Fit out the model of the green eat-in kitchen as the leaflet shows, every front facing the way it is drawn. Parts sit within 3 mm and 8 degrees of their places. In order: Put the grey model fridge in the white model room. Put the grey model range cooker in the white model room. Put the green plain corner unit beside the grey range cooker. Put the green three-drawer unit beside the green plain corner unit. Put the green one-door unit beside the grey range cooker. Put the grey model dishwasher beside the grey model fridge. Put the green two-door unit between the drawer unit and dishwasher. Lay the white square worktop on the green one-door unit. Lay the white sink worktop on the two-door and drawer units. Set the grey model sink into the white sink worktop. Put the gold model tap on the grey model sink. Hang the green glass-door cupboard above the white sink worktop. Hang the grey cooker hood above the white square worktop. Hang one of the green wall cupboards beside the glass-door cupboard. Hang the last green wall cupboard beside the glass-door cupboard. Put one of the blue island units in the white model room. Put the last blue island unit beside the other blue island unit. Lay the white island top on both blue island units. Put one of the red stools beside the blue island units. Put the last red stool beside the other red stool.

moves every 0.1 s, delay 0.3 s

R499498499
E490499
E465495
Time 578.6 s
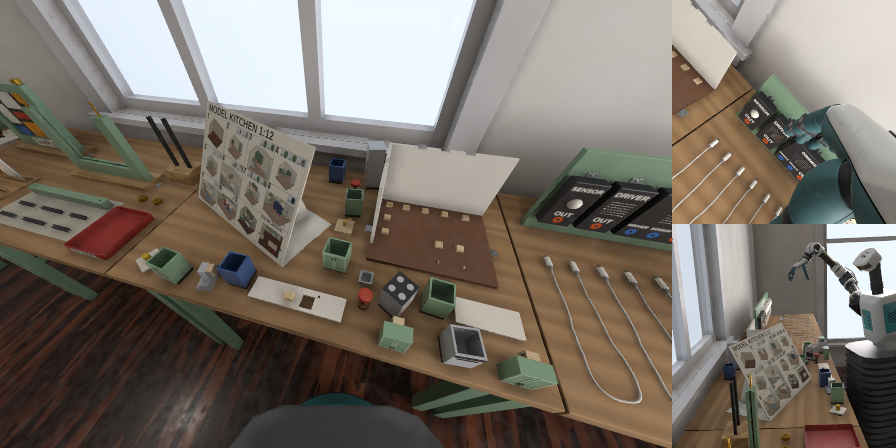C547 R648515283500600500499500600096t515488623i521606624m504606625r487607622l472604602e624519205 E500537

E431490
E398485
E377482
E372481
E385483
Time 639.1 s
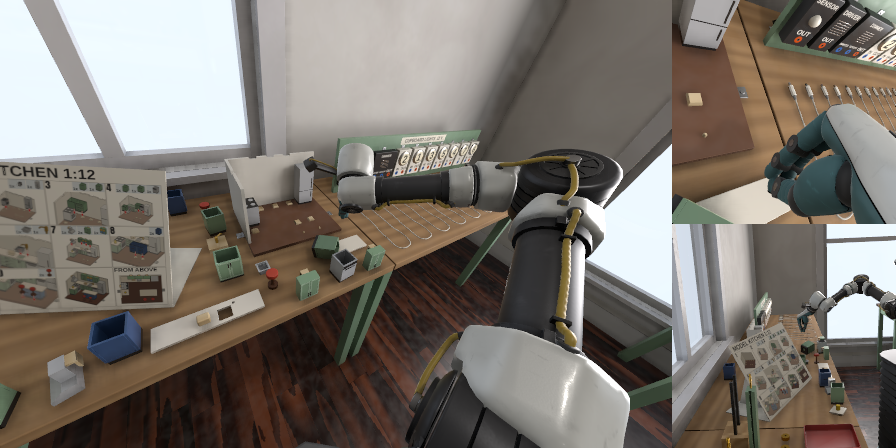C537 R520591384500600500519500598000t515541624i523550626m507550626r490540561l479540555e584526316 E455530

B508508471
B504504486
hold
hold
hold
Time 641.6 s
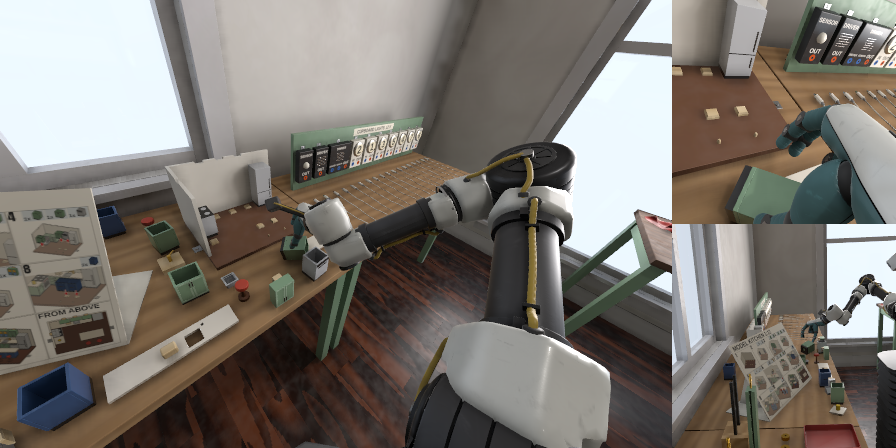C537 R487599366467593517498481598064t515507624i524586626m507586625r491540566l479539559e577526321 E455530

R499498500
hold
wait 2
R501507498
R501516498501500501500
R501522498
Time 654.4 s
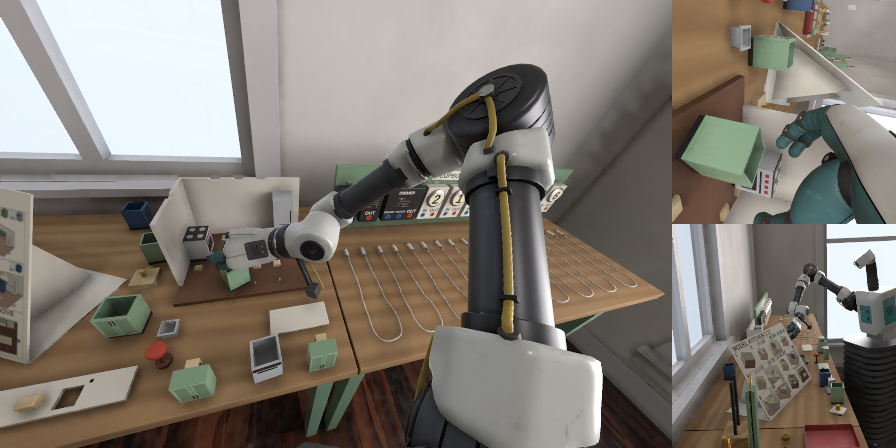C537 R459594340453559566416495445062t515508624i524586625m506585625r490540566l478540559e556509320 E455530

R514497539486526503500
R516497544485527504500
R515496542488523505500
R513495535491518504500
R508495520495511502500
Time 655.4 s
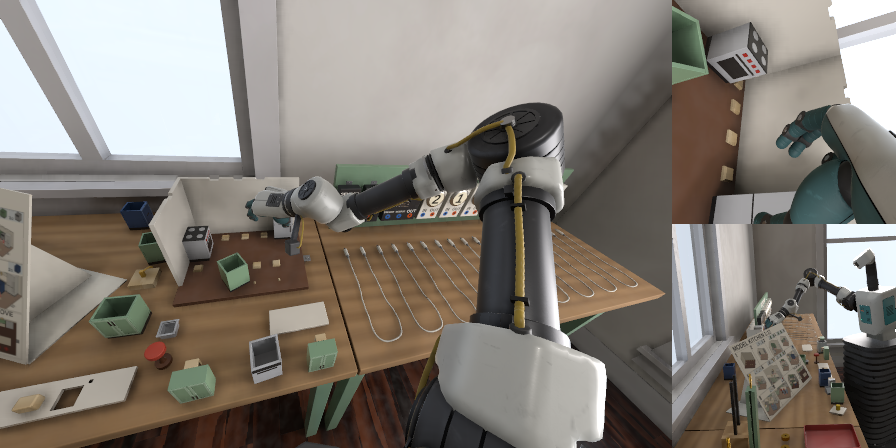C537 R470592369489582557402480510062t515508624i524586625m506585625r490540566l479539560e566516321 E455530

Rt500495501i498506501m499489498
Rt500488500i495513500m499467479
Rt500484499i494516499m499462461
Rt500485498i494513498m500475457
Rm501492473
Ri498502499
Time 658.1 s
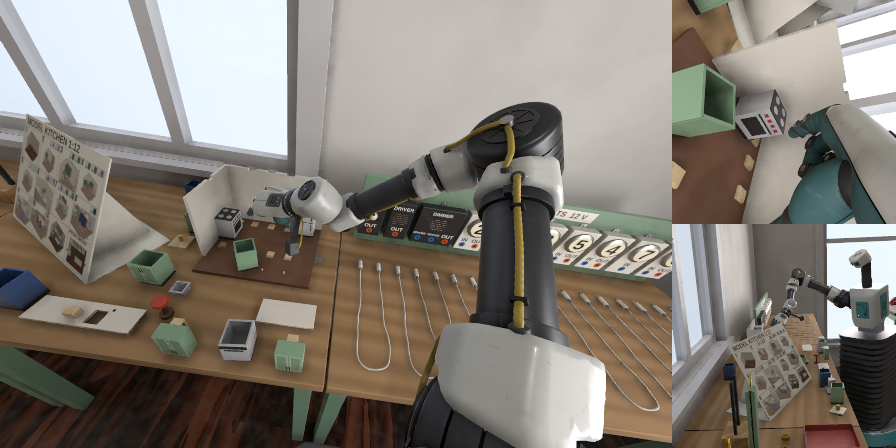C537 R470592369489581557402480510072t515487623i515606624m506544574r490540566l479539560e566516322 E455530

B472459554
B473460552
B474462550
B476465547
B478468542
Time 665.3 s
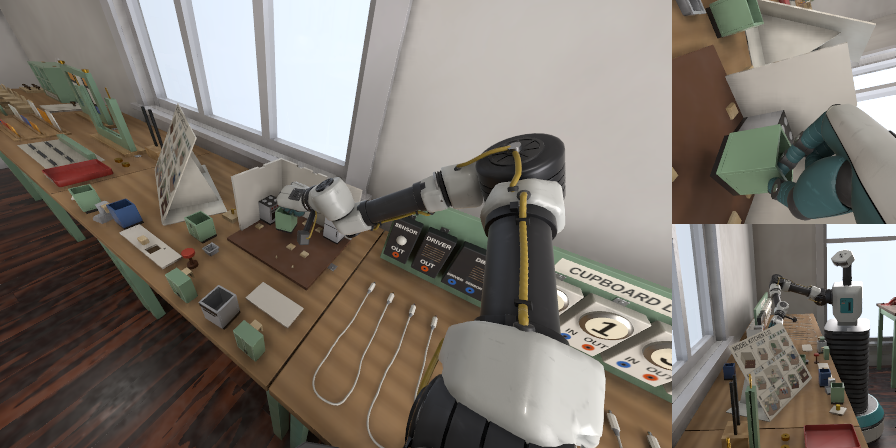C537 R483595383500581558407479529000t515541624i516555625m506545563r490541556l478541551e573525322 E455530

B488500532
B481499550
B477499559
B476499561
R501498499 B479500552
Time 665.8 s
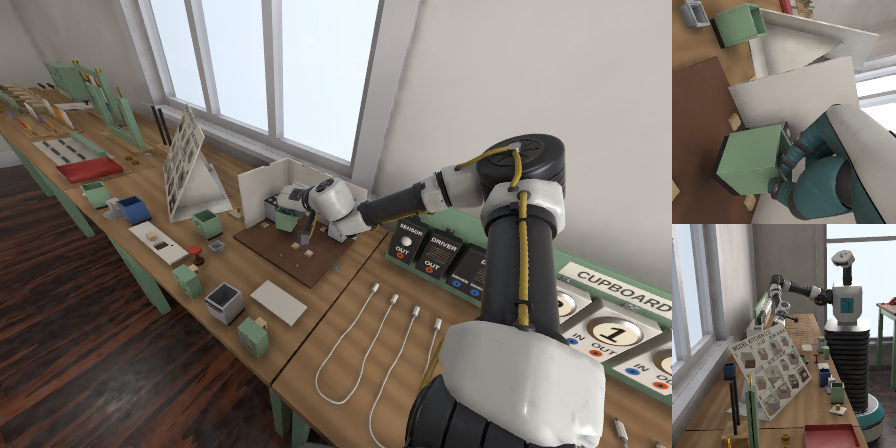C538 R483595383500581558407479529000t515541624i516555625m506546562r490543556l478542551e574525321 E455530

B485500538
B493500519
hold
hold
hold
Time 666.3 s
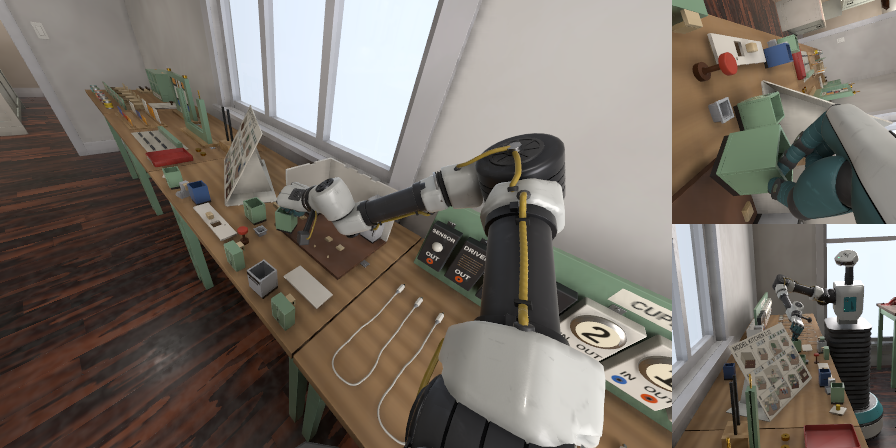C537 R483595384500581559407479529000t515541624i516555625m506546562r490543556l478542551e573525323 E455530

hold
hold
hold
hold
hold
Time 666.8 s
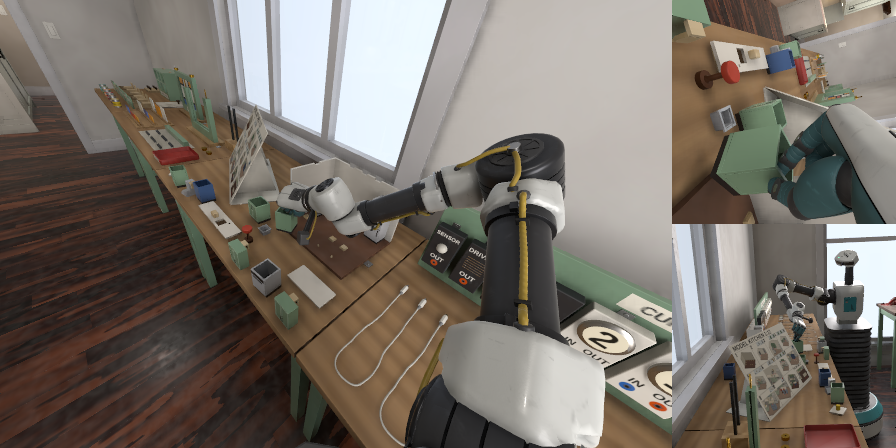C537 R483595383500581558407479529000t515541624i516555625m506546562r490543556l478542551e573525322 E455530

R505485501500502500500
R511472503500505500500
R518456499501507501500
R522449491501508500500
R523444484500509500500
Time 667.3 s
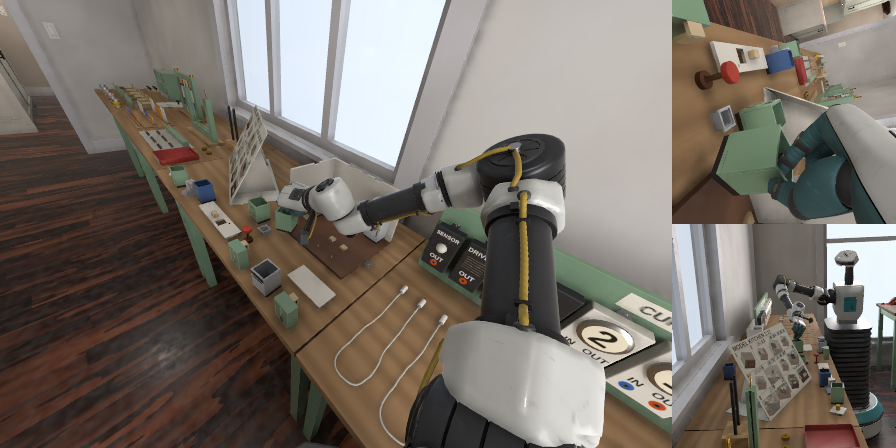C537 R484594384501581558407479530000t515541624i516555625m506546562r490543556l478542551e574525322 E455530

R523443480500509499500
R522444477500509499500
R522444476500509499500
R522443477501510500500
R523442479501510500500
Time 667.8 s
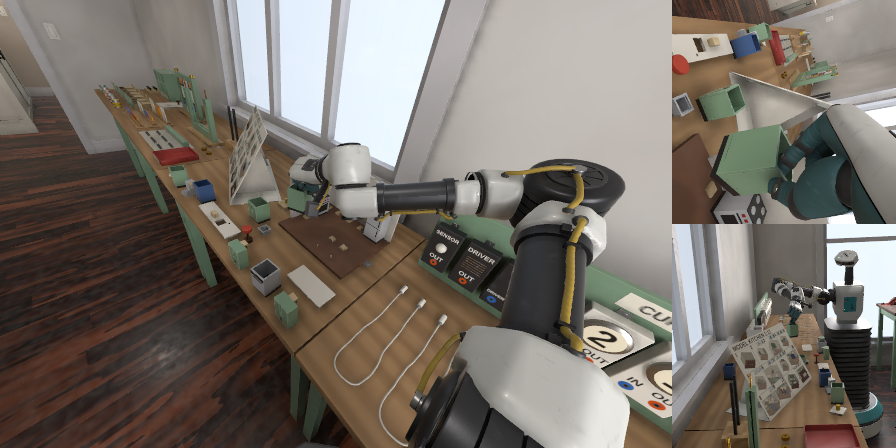C537 R494571380508581558412478542000t515541624i516555625m506546562r490543556l478542551e588530315 E455530

R523441482501511500500
R523441487500511499500
R522441496500512499500
R521442507500512500500
R518449523500512500500
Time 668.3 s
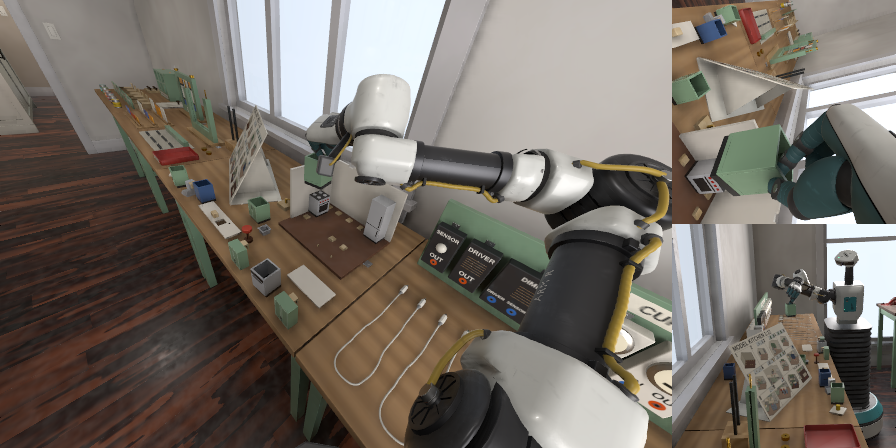C537 R505545370516581557419478554000t515541624i516555625m506546562r490543556l478542551e594521306 E455530

R515459539501511500500
R509474552501508500500
R505486559501505500500
R501496561500503500500
R500502561
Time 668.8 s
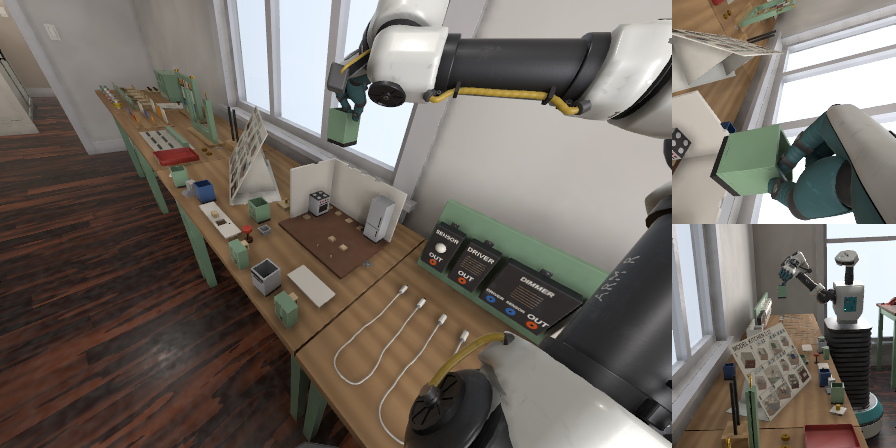C537 R515520378528581552431479569000t515541624i516555625m506546562r490543556l478542551e585494289 E455530

R498507560
R498512560
R497519558
R497526554
R497538538
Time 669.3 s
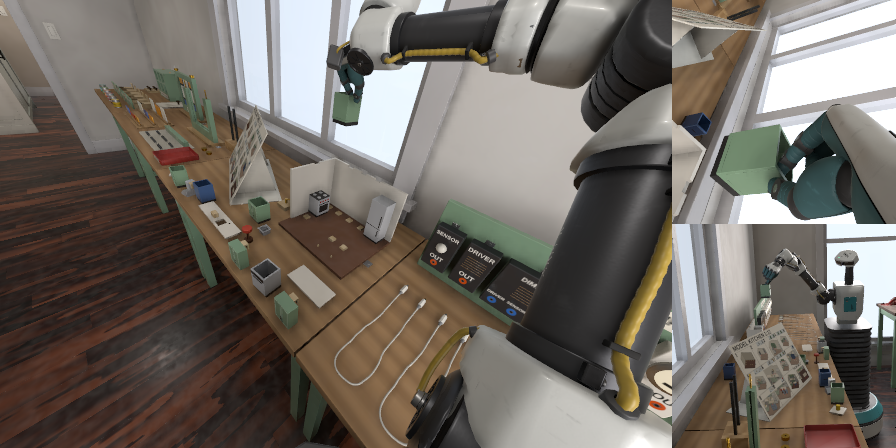C537 R516518406530581550435479573000t515541624i516555625m506546562r490543556l478542551e565490299 E455530

R500549520
R502556505
R502555499
R500549498
R499541498
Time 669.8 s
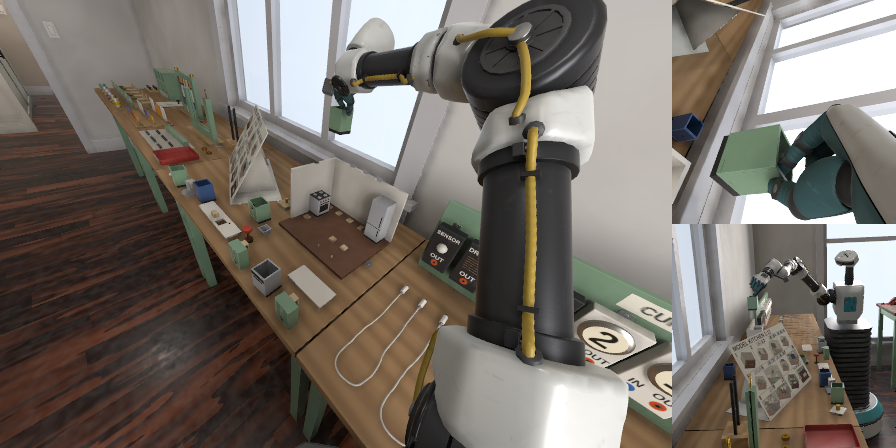C537 R514533428531581550435479573000t515541624i516555625m506546562r490543556l478542551e551497312 E455530

R499531498
R500524498
R501520498
R501519498
R500518498
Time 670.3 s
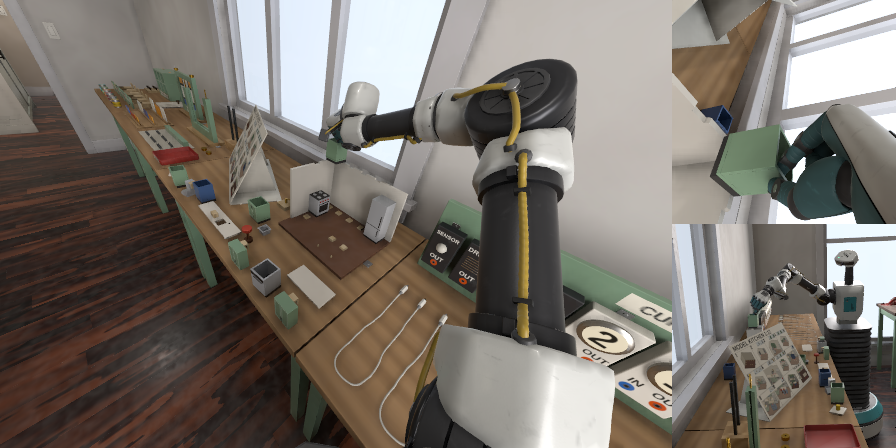C537 R514556429530581551435479573000t515541624i516555625m506546562r490543556l478542551e559507318 E455530

R500518498
R500519498
R500519498
R500519498
R500518498
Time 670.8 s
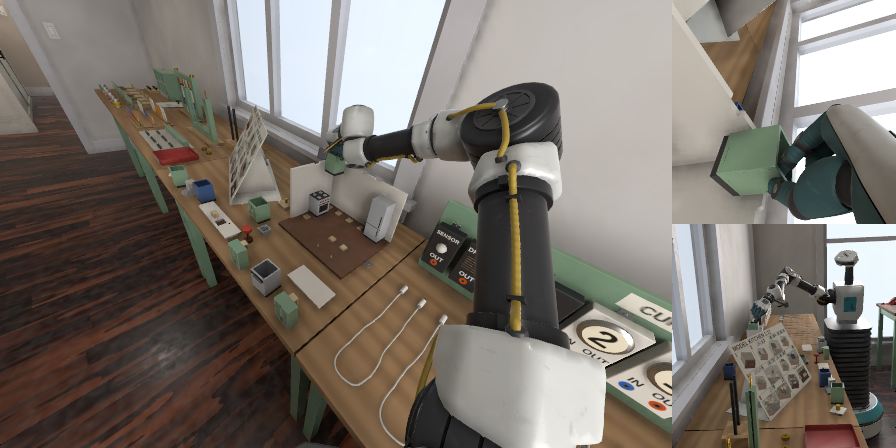C537 R514566429530581551435479573000t515541624i516555625m506546562r490543556l478542551e561512321 E455530

R501518498
R500518498
R500518499
R500518499
R500518499
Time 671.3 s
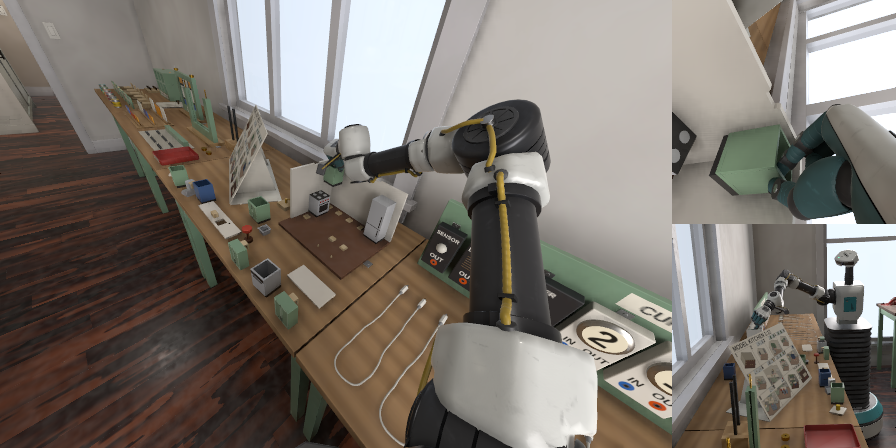C537 R514576428530581551435479573000t515541624i516555625m506546562r490543556l478542551e562517323 E455530

R500518498
R500518498
R501518498
R500518498
R500518498
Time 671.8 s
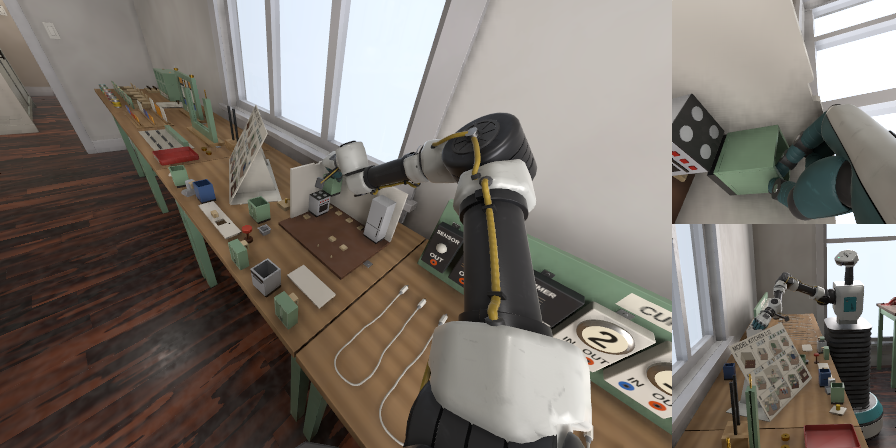C537 R514586429530581551435479573000t515541624i516555625m506546562r490543556l478542551e561521325 E455530

R500517498
R500515498
R500509498
hold
hold
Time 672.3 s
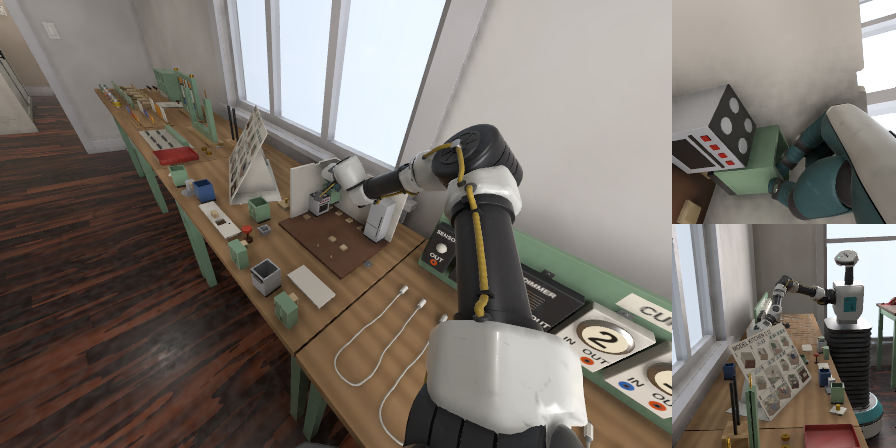C537 R514596428530581551435479573000t515541624i516555625m506546562r490543556l478542551e559525327 E455530

hold
hold
hold
R501496499
hold
